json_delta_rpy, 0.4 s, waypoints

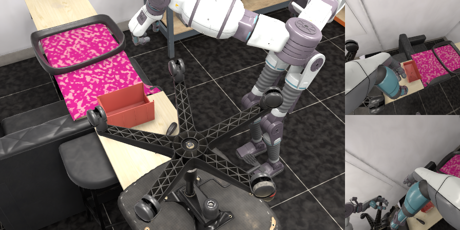R 548 -176 730, 40 85 -33, 83 -49 -25, 119, tips 21 -14 152, 30 130 154, 6 130 155. L 750 105 571, -45 -42 -79, -88 5 48, 25, tips 21 -35 153, 33 -80 155, 9 -81 154. Camera 1181 1247 1388, -28 -64 -72, -90 43 -3

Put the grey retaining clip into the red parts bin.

{"right": {"position": {"x": 0.0, "y": -0.1, "z": 0.0}, "rotation": {"roll": 0.0, "pitch": 0.0, "yaw": 0.1}, "thumb": {"thumb_x": -0.1, "thumb_y": 0.0, "thumb_z": 0.0}}, "left": {"position": {"x": 91.0, "y": 61.9, "z": 6.6}, "rotation": {"roll": 14.0, "pitch": 4.6, "yaw": 21.3}, "thumb": {"thumb_x": 0.0, "thumb_y": 0.4, "thumb_z": 0.1}, "index": {"index_x": 0.0, "index_y": 0.3, "index_z": 0.2}, "middle": {"middle_x": 0.0, "middle_y": -0.2, "middle_z": 0.1}}}
